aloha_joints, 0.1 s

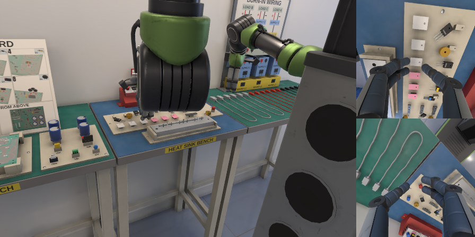R joints -3 -10 113 -29 -77 -132, 447 -252 113, 0 0 -100, -71 71 0, 23, tips 0 -21 145, 12 20 146, -12 20 146. L joints -19 -6 99 -15 -55 -156, 473 110 43, 0 0 -100, 100 0 0, 24, tips 0 21 146, 12 -20 147, -12 -20 147. Torso joints 732. Base. Camera -227 386 392, 77 -46 -43, -48 -87 7
[-0.333, -0.112, 1.721, -0.264, -0.954, -2.726, 0.19, 0.000, 0.021, 0.146, 0.012, -0.020, 0.147, -0.012, -0.020, 0.147, -0.058, -0.166, 1.977, -0.514, -1.338, -2.301, 0.19, 0.000, -0.021, 0.145, 0.012, 0.020, 0.146, -0.012, 0.020, 0.146, 0.732, 0.000, 0.000, 0.000]

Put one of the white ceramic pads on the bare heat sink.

[-0.332, -0.112, 1.711, -0.266, -0.944, -2.724, 0.19, 0.000, 0.021, 0.146, 0.012, -0.019, 0.146, -0.012, -0.019, 0.146, -0.057, -0.167, 1.976, -0.514, -1.336, -2.301, 0.19, 0.000, -0.021, 0.145, 0.012, 0.020, 0.146, -0.012, 0.020, 0.146, 0.732, 0.000, 0.000, 0.000]
